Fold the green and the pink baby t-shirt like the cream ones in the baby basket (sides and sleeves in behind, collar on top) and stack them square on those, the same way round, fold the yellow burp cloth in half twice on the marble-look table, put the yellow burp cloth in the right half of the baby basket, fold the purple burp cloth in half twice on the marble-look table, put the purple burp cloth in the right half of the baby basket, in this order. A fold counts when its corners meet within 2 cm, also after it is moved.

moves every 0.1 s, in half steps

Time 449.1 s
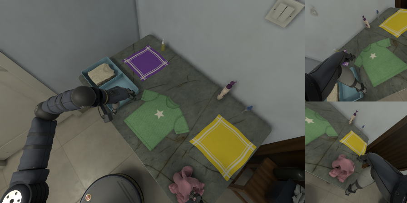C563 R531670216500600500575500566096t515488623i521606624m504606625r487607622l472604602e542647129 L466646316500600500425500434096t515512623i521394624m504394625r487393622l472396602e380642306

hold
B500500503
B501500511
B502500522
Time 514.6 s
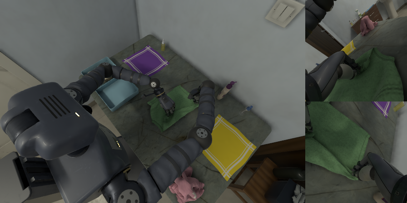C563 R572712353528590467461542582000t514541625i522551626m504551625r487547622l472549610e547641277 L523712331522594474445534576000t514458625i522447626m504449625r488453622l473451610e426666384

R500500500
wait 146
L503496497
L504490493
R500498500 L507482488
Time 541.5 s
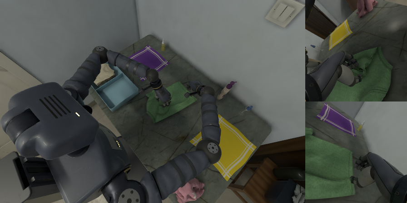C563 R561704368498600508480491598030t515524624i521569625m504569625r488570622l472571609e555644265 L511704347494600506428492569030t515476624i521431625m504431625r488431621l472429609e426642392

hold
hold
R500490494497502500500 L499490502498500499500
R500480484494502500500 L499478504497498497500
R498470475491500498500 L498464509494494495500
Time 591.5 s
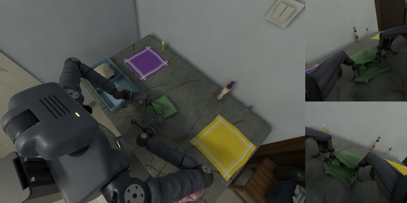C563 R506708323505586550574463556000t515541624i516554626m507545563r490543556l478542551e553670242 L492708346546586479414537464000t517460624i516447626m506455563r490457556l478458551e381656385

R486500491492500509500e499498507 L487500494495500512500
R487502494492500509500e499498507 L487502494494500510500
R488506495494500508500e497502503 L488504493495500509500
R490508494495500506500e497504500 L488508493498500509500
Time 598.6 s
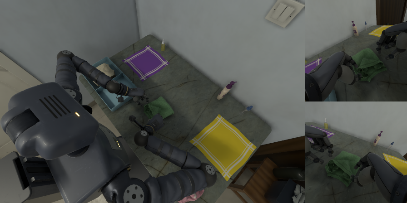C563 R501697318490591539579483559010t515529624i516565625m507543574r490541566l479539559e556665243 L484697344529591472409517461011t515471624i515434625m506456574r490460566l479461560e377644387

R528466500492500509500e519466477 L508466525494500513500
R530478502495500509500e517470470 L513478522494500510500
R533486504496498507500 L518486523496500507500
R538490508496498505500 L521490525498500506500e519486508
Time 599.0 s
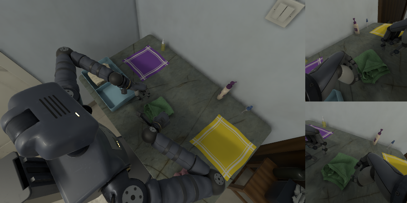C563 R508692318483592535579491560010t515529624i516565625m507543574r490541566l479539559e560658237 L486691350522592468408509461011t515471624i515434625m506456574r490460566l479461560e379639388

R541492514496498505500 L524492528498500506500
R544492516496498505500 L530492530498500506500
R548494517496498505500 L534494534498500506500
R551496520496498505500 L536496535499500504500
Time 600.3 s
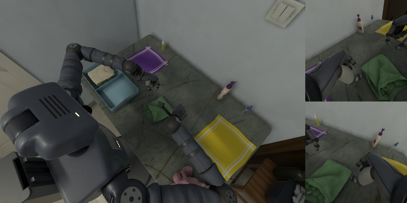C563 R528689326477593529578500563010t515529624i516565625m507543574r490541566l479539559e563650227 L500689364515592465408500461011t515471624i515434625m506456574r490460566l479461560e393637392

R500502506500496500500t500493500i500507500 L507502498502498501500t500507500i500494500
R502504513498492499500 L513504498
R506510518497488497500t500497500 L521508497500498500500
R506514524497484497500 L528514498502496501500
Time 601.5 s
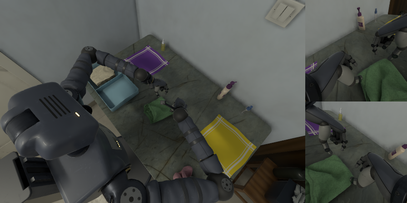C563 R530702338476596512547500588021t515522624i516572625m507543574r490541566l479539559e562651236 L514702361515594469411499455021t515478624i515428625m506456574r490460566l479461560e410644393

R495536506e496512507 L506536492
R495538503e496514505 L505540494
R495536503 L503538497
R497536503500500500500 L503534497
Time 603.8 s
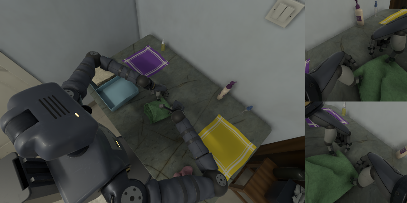C563 R529714339476597511545500589022t515522624i516572625m507543574r490541566l479539559e560656238 L516713360515594470411500454021t515479624i515428625m506456574r490460566l479461560e413651392

R500502500
Rt499499501
hold
L498508499
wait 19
Lt499502501
hold
hold
hold
Lt499502500
hold
hold
hold
hold
hold
hold
hold
hold
hold
Rt499498501
hold
hold
Rt499498500 Lt500501500
hold
hold
hold
hold
Lt499502500
hold
Rt499499500
hold
hold
hold
Rt499498499
hold
hold
Lt499501501
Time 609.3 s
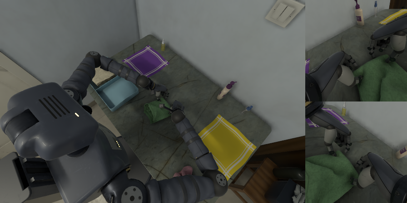C563 R529714339476597511545500589022t515521623i516572625m507543574r490541566l479539559e560656238 L516714360515594470411500454021t515479624i515428625m506456574r490460566l479461560e413651392

Rt499499501
L498508499499500502500
R502504501495500503500 L500510500496500507500
R503506503486500507500 L502512501494500513500
R503508503484500507500 L502512501491498516500
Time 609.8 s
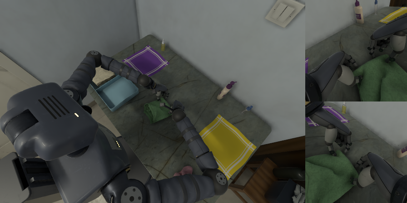C563 R529714339474596507545506589021t515522624i516572625m507543574r490541566l479539559e560655239 L516714360511594467411494454020t515478625i515428625m506456574r490460566l479461560e415650392

R503508503485500508500 L500512500493500515500
R502504501490500505500 L500510500497500510500
L498508499
R500504500i499500501 Lt498502500i500499501
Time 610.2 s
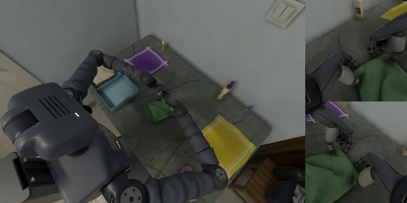C563 R529714340470596500545514588022t515521624i516572625m507543574r490541566l479539559e560654242 L516714360504593464412486454021t515478625i515429625m506456574r490460566l479461560e418648392

hold
hold
hold
Rt500504500i500494500 Lt499495500i499505500
R500506497t500505500 L495510496t500494500i500505500
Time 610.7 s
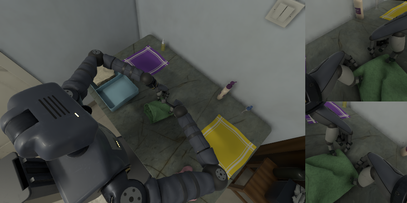C563 R529714340471596500545514588021t515522624i515571626m507543574r490541566l479539559e560654242 L516714360504593464412487454020t515478625i515429626m506456574r490460566l479461560e417648392

R500506494t500505500i500493500 L494510495i500506500
R498504493t500505500i500493500 L493508496t500494500i500506500
R498504496t500505500i501493500 L494508498t500494500i500505500
R498504496t500504500i501493500 L494508498t500495500i501506500
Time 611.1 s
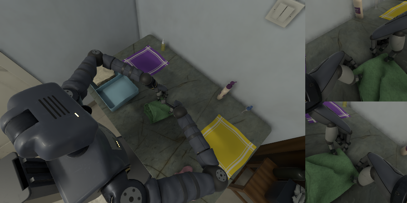C563 R529714339471596500545514588011t516527625i515562626m507543574r490541566l479539559e560654242 L515714359504593464412486454011t516473625i515436626m506456574r490460566l479461560e417648392

R498504496t499505500i501493500 L494508498t500494500i501506500
R498506496t499505500i501492500 L494508498t499494500i500506500
R497506495t499505500i501492499 L494508498t499493499i500507499
R497504495t499506500i501491498 L494508498t499492499i501508499
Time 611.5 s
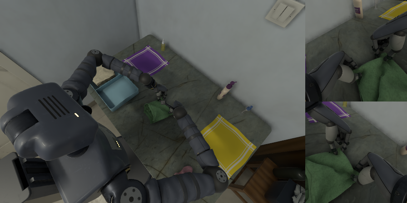C563 R528714338470596500545514588004t516531625i516556627m507543574r490541566l479539559e561654241 L514714359504593464412486454004t516468625i516442626m506456574r490460566l479461560e416648392

R498506496t499506500i501491498 L494508498t499497499i501507499
R500506494t499507499i500496499 L494508498i501506499
R498506493t500512497i502488496 L494508498t499496499i500504499
Rt502527489i505473487m500500498r500500498l500501498 Lt501480493i504519492m500500498r500500498l500500499
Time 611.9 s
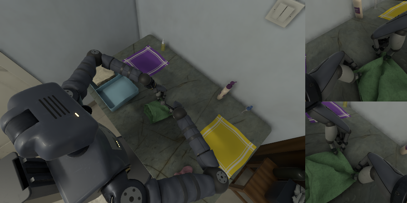C563 R528714337470596500545514588000t516534625i516554626m507543574r490541566l479539559e561654240 L513714358504593464412486454001t516467625i516445626m506456574r490460566l479461560e415648392

Rt505540479i509459475m500500497r500500497l501500497 Lt503465484i507533481m500500497r500500497l500500497
Rt505542476i510456471m500500497l501501497 Lt505458477i509540473m500500497l501500497
Rm500500497r500500497l501501497 Li507539473m500500497r500500497
Rm500500497r500500497 Li508538474m500500497r500500497l501499498
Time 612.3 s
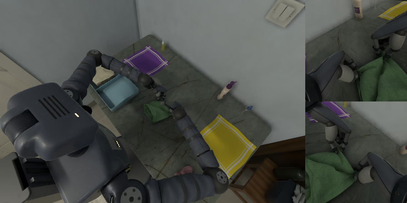C563 R528714337470596500545514588000t516537624i516553626m507544570r490541562l479540556e561654240 L513714358504593464412486454000t517464624i517447625m506456571r490460563l479461557e415648392

Rm500500497l500500498 L497508503i509539474m500500497l500500498
Rt505541476i510456470m500500497r500500497l500500498 Lt505459477m500500497r500500497l500500498
Rm500500497l500500498 Li509540473m500500497l500500498
Rm500500497r500501497l500501498 L497506503m500500497r500499497l500499498
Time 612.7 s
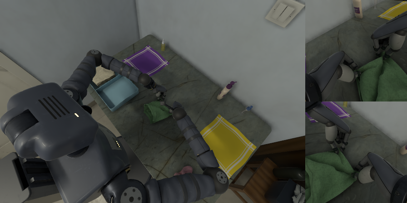C563 R528714336470596500545514588000t516537624i516554626m507544566r490541559l479540553e561654240 L513714358504593464412486455000t516463624i516447626m506456567r490460560l479460554e415648392

R501498498m500500497l500501498 L496500502m500500497l500499498
R500490497m500501498r500501498 L496492502m500500497r500499498l500499498
R497480497m500501498l500501499 L496480499i509541473m500499498
R495470496r500501499 L494470498m500499498r499499499l500499499
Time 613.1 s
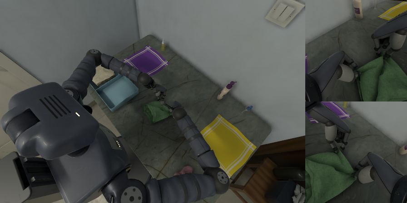C563 R527712336470596500545514588000t515537624i516554626m507544563r490542557l478541551e561653240 L512712358504593464412486454000t516462624i516446626m506456564r490459557l478459552e414647392

R494460495 L493462496
R492456494r499501499 L491456495t505460477r499499499
R491456495501500498500 L490456497501500498500r500499499
R490456497503500497500 L490456497r500498499
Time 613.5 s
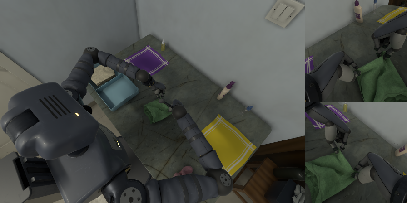C563 R526703335471596500545513588000t515537624i516554626m507545563r490543556l478542551e562649239 L511703357504593464412487454000t516462624i516446626m506455562r490458556l478458551e412644393

R488456495 L490456497503500497500
R491456495501498498500e504474501 L488456495
R491458495503498497500e504472501 L490456497501500498500
R493458496503500497500 L493456496503500497500
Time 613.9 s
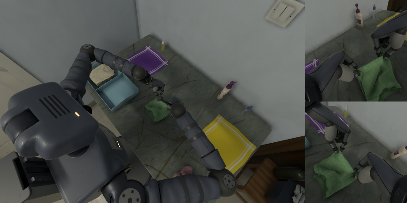C563 R523693334473596502545511589000t515537624i516554626m507545563r489543556l478542551e563644239 L508693356506594466412489454000t516462624i516446626m506455562r490457556l478458551e409640394

R495456496 L494458498
R497456497501500498500 L496456499501502498500e496474502
R498456499503500497500 L498456499503502497500
R500456500503500497500 L500454500503500497500
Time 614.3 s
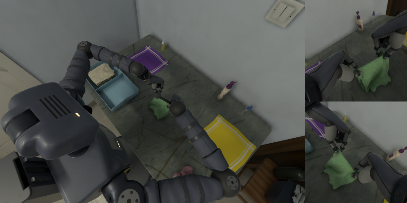C563 R523683334475597504546508589000t515537624i516554626m507545563r489543556l478542551e564639239 L508683356508594468411492454000t516462624i516446626m506455562r490457556l478458551e408635394

R500456500503500497500 L500454500503500497500
R500456500503500497500 L500456500503500497500
R500456500503500497500i510455470 L500456500503500497500
R500456500503498497500 L500456500503500497500
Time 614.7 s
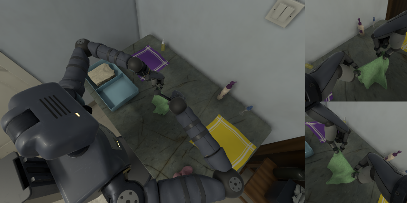C563 R523674334477597506546505589000t515537624i516554626m507545563r489543556l478542551e564635240 L508673356511595470411495454000t516462624i516446626m506455562r490457556l478458551e407631394

R500456500503498497500e500470503 L500456503503500497500
R502458501503500497500 L502456501503500497500
R502460501503500497500 L502460501
R504466501503500497500 L503466503501500498500
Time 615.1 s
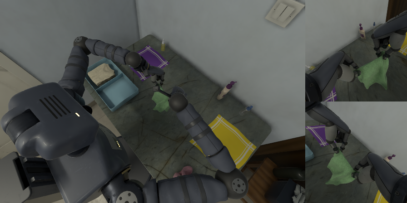C563 R523664335480598508545502589000t515537624i516554626m507545563r489543556l478542551e564629240 L508664356513595471411498454000t516462624i516446626m506455562r490457556l478458551e407628394

R504476501 L503476503501500498500
R502484501 L502484501501500498500
R500492500 L500490500i510543472
hold
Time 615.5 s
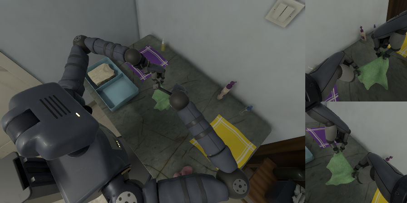C563 R524660335480598508546502589000t515537624i516554626m507545563r489543556l478542551e564627240 L508660357514595472411499454000t516461624i516445626m506455562r490457556l478458551e408626394

L500500500
Lt505461477
hold
hold
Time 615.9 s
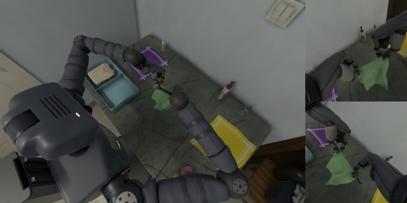C563 R524660335480598508546502589000t515537624i516554626m507545563r489543556l478542551e564627240 L509660357514595472411499454000t516460623i516445626m506455562r490457556l478458551e408626394

hold
hold
hold
hold
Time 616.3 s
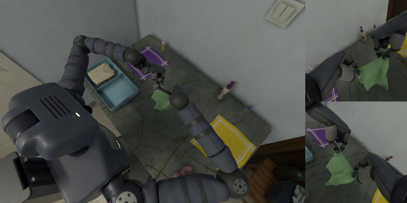C563 R524660335480598508546502589000t515537624i516554626m507545563r489543556l478542551e564627240 L509660357514595472411499454000t516460623i516445626m506455562r490457556l478458551e408626394

hold
B500500504
B500500513
B500500525
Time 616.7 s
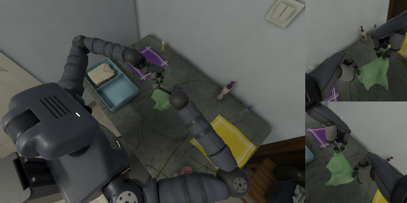C563 R523660336480598508544502590000t515537624i516554626m507545563r489543556l478542551e564627242 L507660358514595472412499452000t516460623i516445626m506455562r490457556l478458551e406626394

R497498503 L497500503e494492500 B500500536
B500500546
R497500500 L496498502 B500500554
B500500561
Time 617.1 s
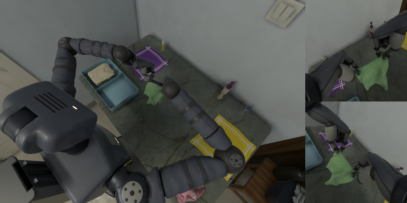C563 R511660348479598505532502595000t516537624i516554626m507545563r489543556l478542551e565627261 L493660367518595474419499441000t516460623i516444626m506455562r490457556l478458551e387625389

B500500567
L497500500 B500500573
R499500502 B500500576
B500500577
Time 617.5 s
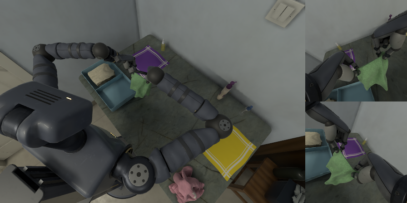C563 R489660363479598501510502599000t516537624i516554626m507545563r489543556l478542551e561627290 L467660378523595479434499425000t516459623i516444626m506455562r490457556l478458551e359625375

B500500577
R500498497 B500500576
B500500573
B500500567
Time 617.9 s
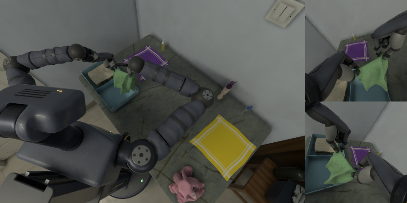C563 R463660373479598496487502599000t517537624i516554626m507545563r489543556l478542551e550627319 L438660382527595485453499412000t515459623i516444626m506455562r490457556l478458551e334625355

B500500561
R503500500 B500500554
B500500545
B500500535
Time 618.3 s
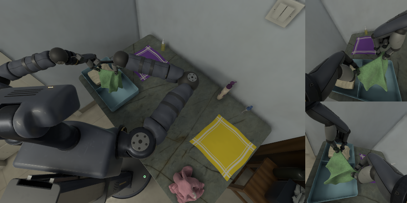C563 R443660377480598492470502595000t517537624i516554626m507545563r489543556l478542551e538627338 L417660382529595490469499405000t515459623i516444626m506455562r490457556l478458551e319625337

L503500500 B500500525
R504500498 B500500515
L504500501 B503500505
B513500500
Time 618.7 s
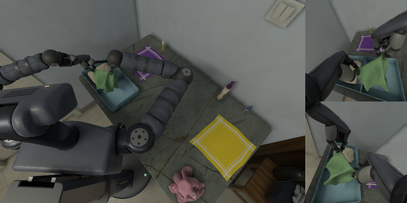C563 R437660377481598491465501594000t517537624i516554626m507545563r489543556l478542551e534627343 L411660381530595491474499403000t515459623i516444626m506455562r490457556l478458551e315625332

R503500503 L500500503 B526500499
B532500499
B527500499
hold
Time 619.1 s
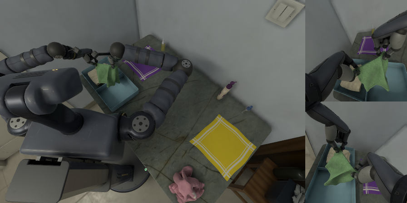C563 R438661390480598491466502594000t517537624i516554626m507545563r489543556l478542551e535627355 L411661394530595491474499403000t515459623i516444626m506455562r490457556l478458551e315625344

hold
R500492482503500500500
hold
hold
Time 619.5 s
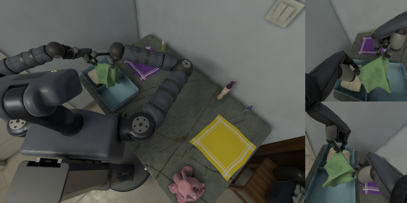C563 R438659388481598492466501594000t517537624i516554626m507545563r489543556l478542551e535627355 L411659392530595492474500403000t515459623i516444626m506455562r490457556l478458551e315625344

hold
hold
hold
hold
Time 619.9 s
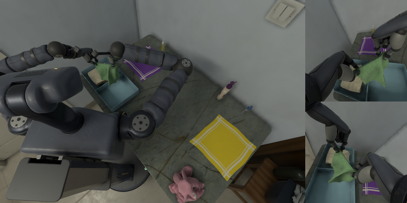C563 R438660389481598491466501594000t517537624i516554626m507545563r489543556l478542551e535627355 L411660393530595491474499404000t515459623i516444626m506455562r490457556l478458551e315625344

hold
hold
hold
hold
